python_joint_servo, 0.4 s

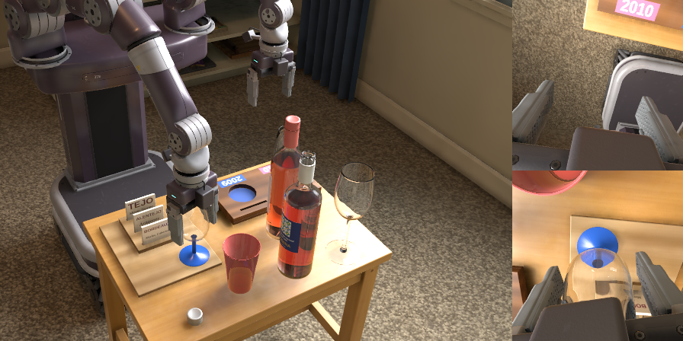R joints -15 57 16 67 0 38 0, 549 -59 582, 4 1 -100, 25 -97 0, 82. L joints 27 11 32 127 0 11 -27, 280 302 658, 0 0 -100, 0 -100 0, 94. Torso joints 468. Base. Camera 1357 -473 1416, -66 46 -60, 54 84 5
right.servo_j([-0.260, 0.997, 0.274, 1.169, -0.003, 0.661, 0.006])
right.gripper.move(0.082)
left.servo_j([0.475, 0.186, 0.553, 2.217, 0.000, 0.186, -0.474])
left.gripper.move(0.094)
torso.move(0.468)
base.move(0.000, 0.000, 0.000)

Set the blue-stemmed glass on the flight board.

right.servo_j([-0.261, 0.998, 0.275, 1.170, -0.004, 0.661, 0.007])
right.gripper.move(0.074)
